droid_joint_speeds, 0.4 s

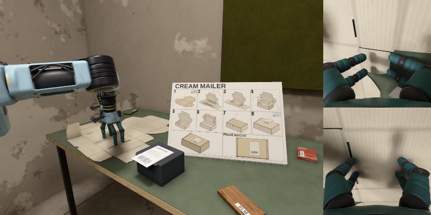R joints 94 22 -111 90 -86 71 156, 476 -59 16, 1 0 -100, -1 100 0, 90, tips 19 -54 131, 19 53 131, -19 52 132, -19 -53 131. L joints 88 32 -108 62 117 -63 -68, 584 168 7, 0 -34 -94, -1 94 -34, 40, tips 19 28 112, 19 -28 112, -19 -28 112, -19 29 113. Torso joints 615. Base. Camera 90 -826 374, 66 71 -26, 73 -69 -4

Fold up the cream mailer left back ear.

[0.00, 0.00, 0.00, 0.01, 0.00, 0.00, 0.01, 0.34, 0.000, 0.000, -0.003, 0.000, 0.000, 0.000, 0.000, 0.000, -0.003, 0.000, 0.000, 0.000, 0.09, 0.04, 0.03, 0.09, -0.01, -0.07, 0.08, 0.64, 0.000, 0.000, 0.000, 0.000, 0.000, 0.000, 0.000, 0.000, 0.000, 0.000, 0.000, 0.000, 0.000, 0.000, 0.000, -0.002]
